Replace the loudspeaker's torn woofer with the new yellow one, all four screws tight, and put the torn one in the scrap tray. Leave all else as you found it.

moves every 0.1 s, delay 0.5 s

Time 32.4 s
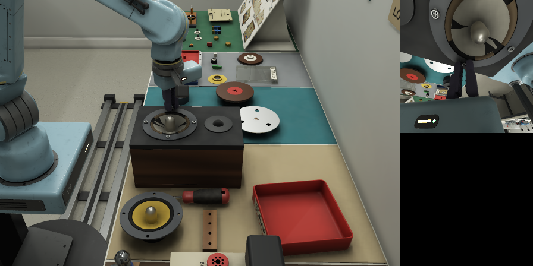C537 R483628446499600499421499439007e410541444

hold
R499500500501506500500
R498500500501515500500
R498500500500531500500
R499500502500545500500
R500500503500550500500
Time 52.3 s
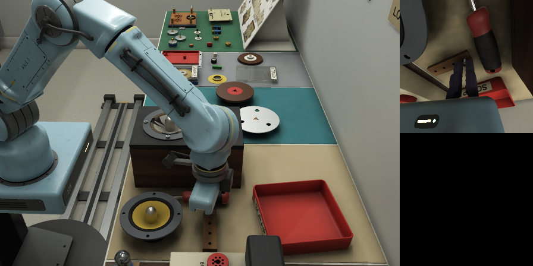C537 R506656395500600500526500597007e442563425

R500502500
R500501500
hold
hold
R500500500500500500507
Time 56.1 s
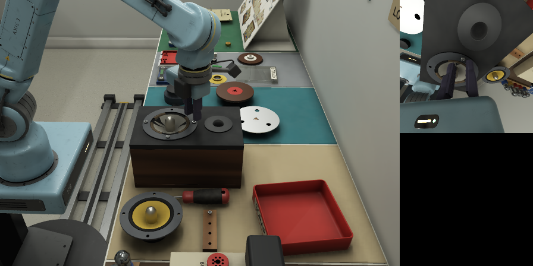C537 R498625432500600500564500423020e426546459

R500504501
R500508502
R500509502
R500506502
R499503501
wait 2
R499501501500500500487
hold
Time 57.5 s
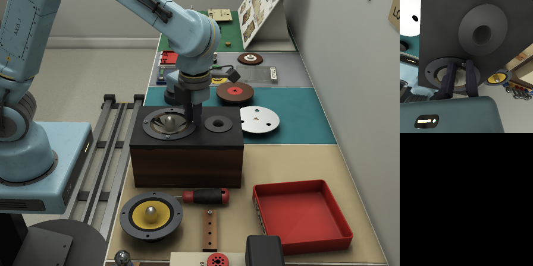C537 R498628433500600500564500423019e427547459

hold
hold
hold
hold
R500500501500477500500
R501500502500455500500
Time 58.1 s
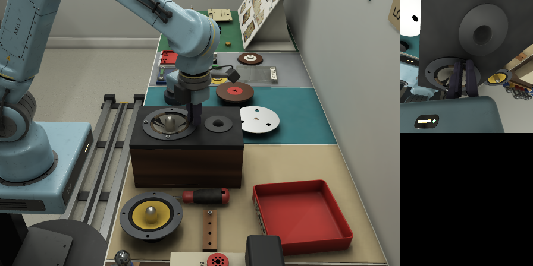C537 R497628433500600500563500423007e427547459

R501500502500446501500
R501500502500446501500
R501500502500446500500
R500500502500445500500
R500500502500446500500
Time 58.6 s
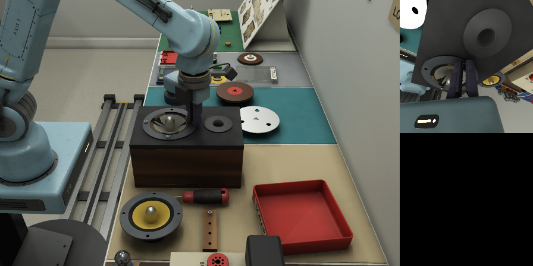C537 R498628433500600500579499439007e426546458

R500500502500445500500
R500500502500446500500
R499500502500446500500
R499500502500445500500
R499500502500445500500
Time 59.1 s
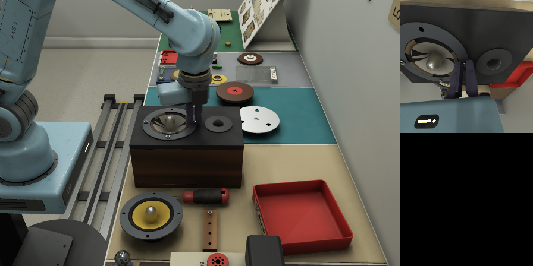C537 R498628434500600500594500535007e425546453

R499500502500446500500
R499500501500446499500
R499500501500448499500
R499500501500448500500
R500500501500448500500
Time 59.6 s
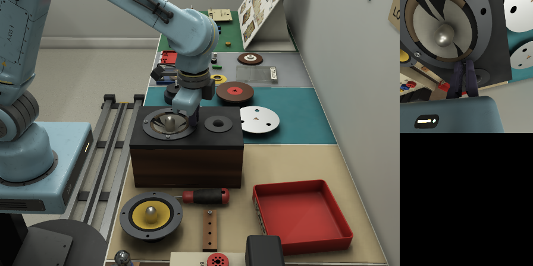C537 R497628434499600500520500598007e424545449

R500500501500448500500
R500500500500449500500
R500500500500448500500
R500500500501448500500
R500500500501448500500
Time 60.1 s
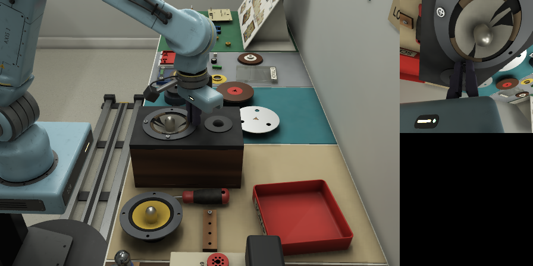C537 R496628434500600500429500570007e422545444

R500500501500462500500
R500500501500482500508
hold
hold
hold
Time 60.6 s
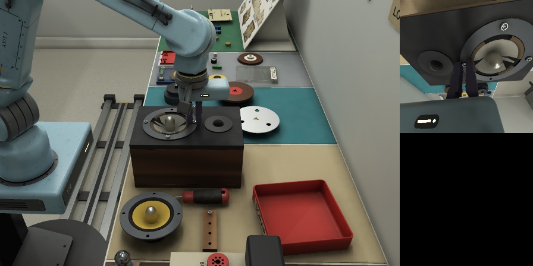C537 R496628433500600500402499482007e421546440

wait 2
R500500501501507500500
R499500501501516500500
R499500502500532500500
R499500502500546500500
R500500503500551499500
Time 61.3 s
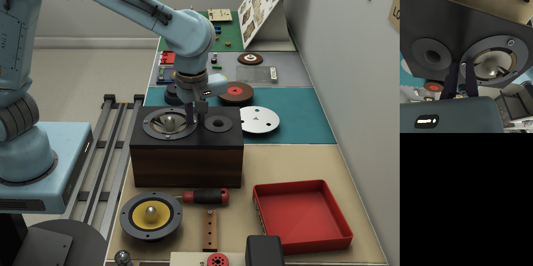C537 R496628433500600499410499457015e421546438

R500500503500552499500
R501500503500553500500
R502500502500553500500
R502500502500553500500
R502500502501552500500
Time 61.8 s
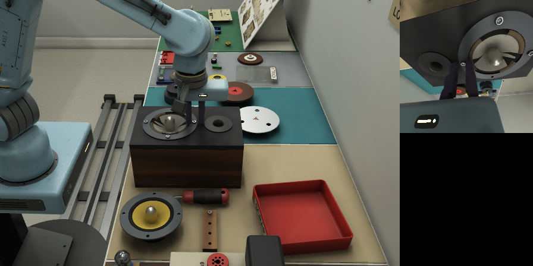C537 R495628434500600500400500509015e421545440

R503500501501552500500e503501504
R503501500500552500500
R503500500500552500500
R503500500500553500500
R503500498500553500500
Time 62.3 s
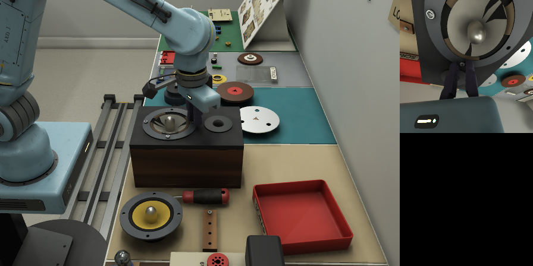C537 R496628435500600500453500588015e422545446

R502500498500553500500
R502500498501554500500
R501500498501555500500
R501500497500555500500
R500500497500556500500
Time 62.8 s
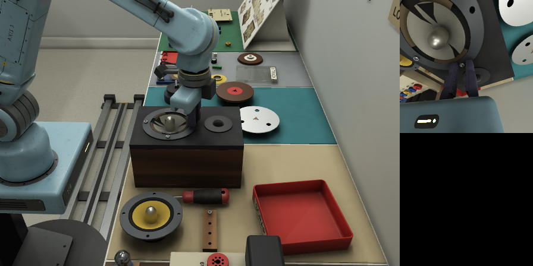C537 R498628435500600500547500588015e424545449

R500501496500555500500
R499500497500555500500
R499500498500554500500
R498500498501555499500
R498500497500556499500
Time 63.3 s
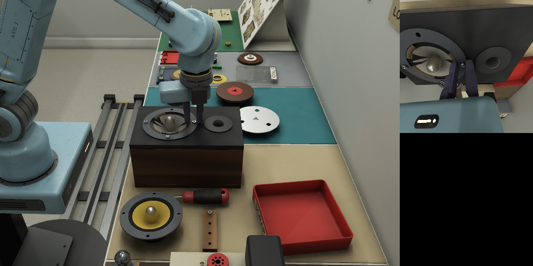C537 R498628434500600500600500506015e425546453

R497500499500553500500
R497500501500548500500
R498500501500539500500
R499500501500521500500
R499500501500505500491
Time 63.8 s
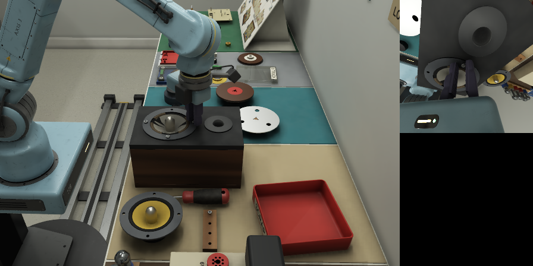C537 R498628432500600500556500417015e427547459

hold
hold
R500500501
hold
R500500501500500500497
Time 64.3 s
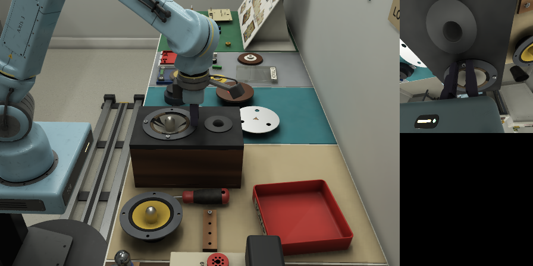C537 R497628432500600500494500400015e428547464

hold
hold
R501500501501477500500
R501500501500454500500
R502500501500445500500
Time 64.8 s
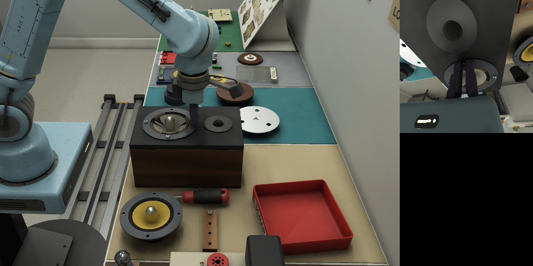C537 R497628433500600500495500400007e428547464

R502500502500446500500
R502500502500446501500
R501500502500446501500
R501500502500446500500
R501500503500445500500
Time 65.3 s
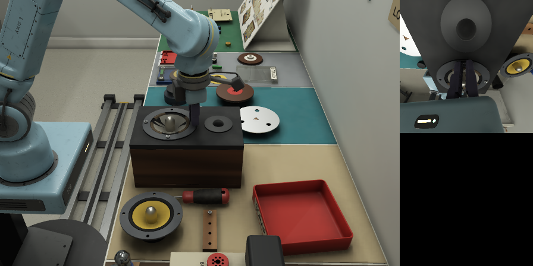C537 R497628433500600499536499407007e427547461

R501500503500445500500
R500500503500446500500
R500500503500446501500
R500500502500446501500
R500500502500445500500
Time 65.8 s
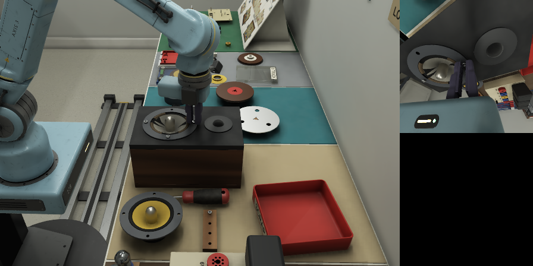C537 R498628433500600500598500481007e426546456

R499500502500445500500
R499500502500446500500
R499500502500447500500
R499500501500447499500
R499500501500447499500
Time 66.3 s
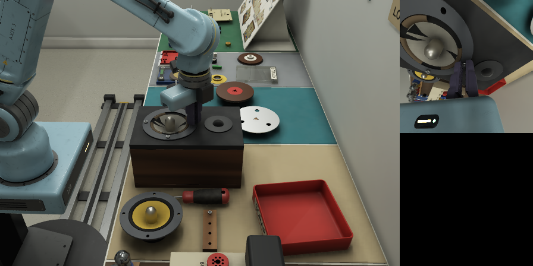C537 R497628434500600500568500573007e425546451

R499500501500448500500
R499500501500449500500
R499500500500448500500
R499500500500448500500
R500500500500448500500
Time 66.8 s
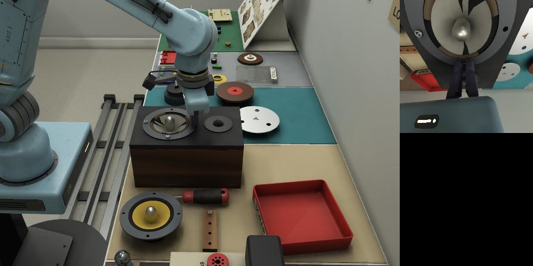C537 R496628434500600500474500597007e423545447

R500500500500448500500
R500500500501448500500
R501500500501448500500e499502486
R501500500500453500500
R500500501500471500500
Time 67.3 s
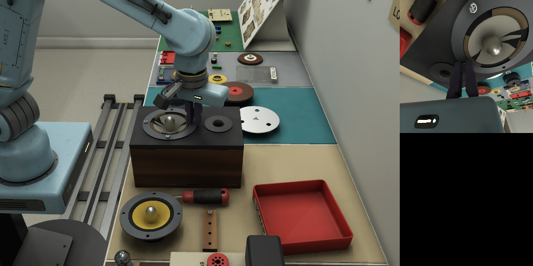C537 R496628434500600499406500534007e421545443

R500500501501490500508
hold
hold
R501500501500501500500
hold
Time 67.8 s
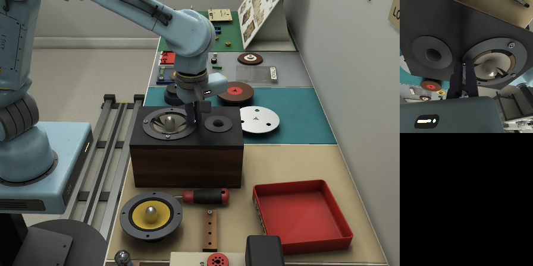C537 R496628433500600499415500447007e421546437

hold
R500500501500507500500
R499500501500517500500
R498500502501532500500
R499500502501545500500
R500500502500551500500
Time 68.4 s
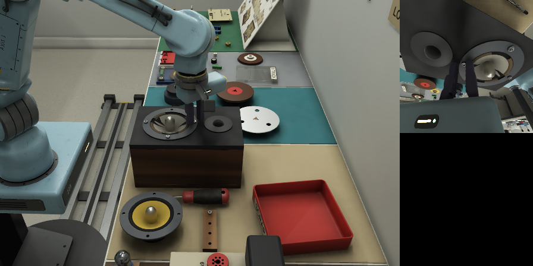C537 R496628433500600500417500444015e421546436

R500500503500552500500
R500500503500552500500
R501500502500552500500
R502500502500552500500
R502500502500552500500
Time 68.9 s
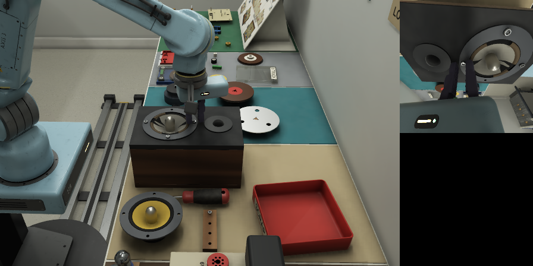C537 R495628434500600500401500484015e421545439

R503500501500552500500
R503500501500553500500
R503500501500553500500
R503500500500554500500
R503500499500554500500
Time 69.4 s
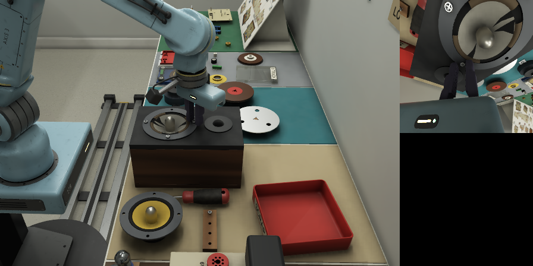C537 R496628435500600500431500573015e421545444

R503500499500555500500
R502500498500554500500
R502500497501554500500
R501500497501555500500
R501500497500554500500
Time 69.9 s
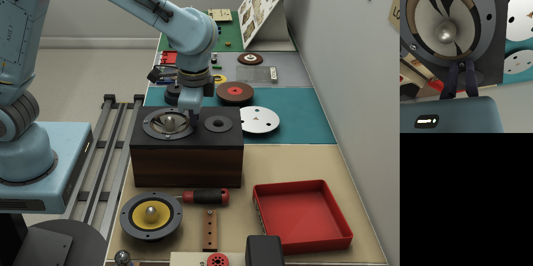C537 R497628435500600500523500597015e423545448

R500500498500554500500
R500501498500555500500
R499501497500554500500
R499500497500554500500
R498499498500554499500
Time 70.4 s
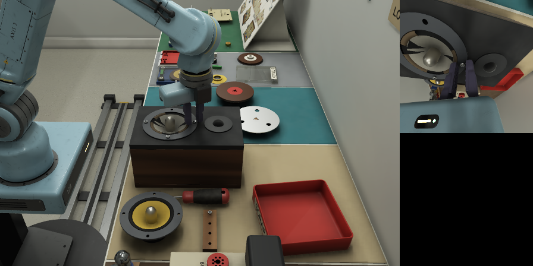C537 R498628434500600500595500531015e425546453

R497500498500554499500e499500507
R497500499500551500500
R497500501501548500500
R498500503500537499500
R499500501500518500500
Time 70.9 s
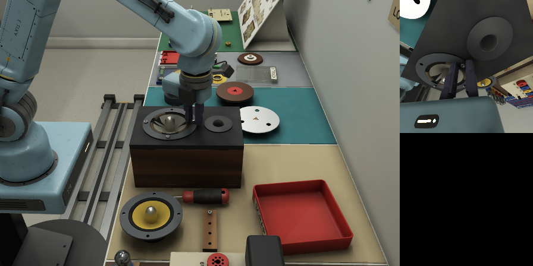C537 R498628433500600500577500437015e427547458

R500500501500505500491
hold
hold
hold
hold
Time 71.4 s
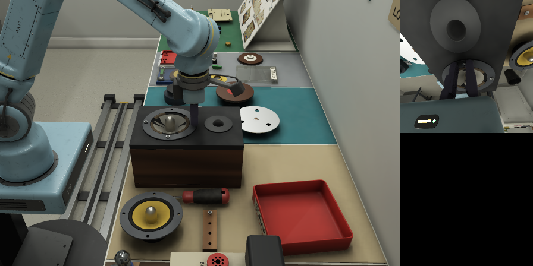C537 R497628432500600500499500400015e427547462

R500500501500499500497
hold
hold
R500500501501477500500
R501500501500455501500
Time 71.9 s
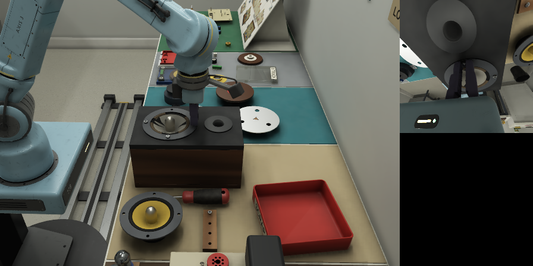C537 R497628432500600500494500400008e427547463

R501500501500446501500
R501500502500445501500
R501500502500445500500
R501500502500446500500
R501500502500445501500
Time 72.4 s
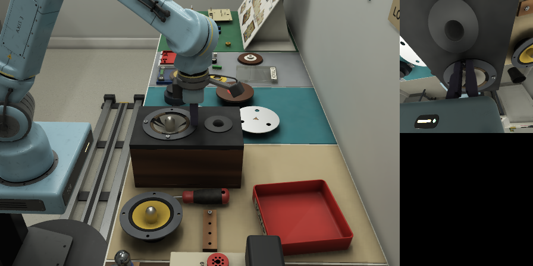C537 R497628433500600500507500400007e427547462

R501500502500446501500
R500500502500446501500
R500500502500446500500
R500500502500446500500
R500500502500446500500
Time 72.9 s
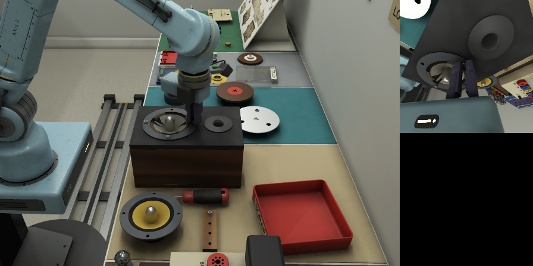C537 R498628433501600500588499453007e426546456

R499500502500446500500
R499500502500445500500
R499500502499445500500
R499500501500446500500
R499500501500448500500
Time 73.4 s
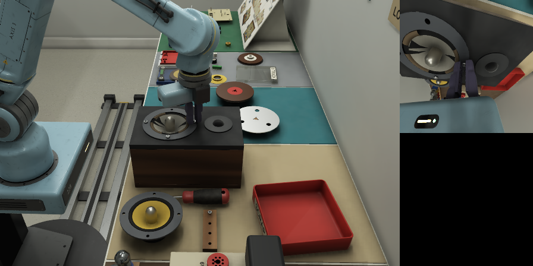C537 R497628434500600500587500550007e424546452

R499500501500448500500
R499500501500448499500
R500500500500448499500
R500500500500448500500
R500500500500448500500
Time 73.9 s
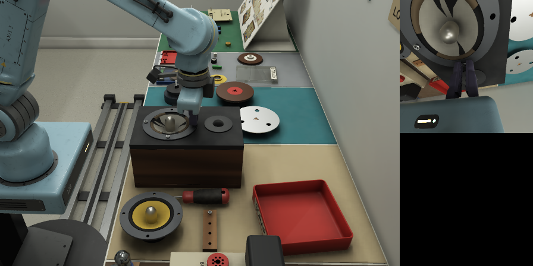C537 R497628434499600500504500600007e423545447

R500500500500448500500
R500500500500448500500
R501500500501448500500
R501500500501447500500
R501500500500453500500
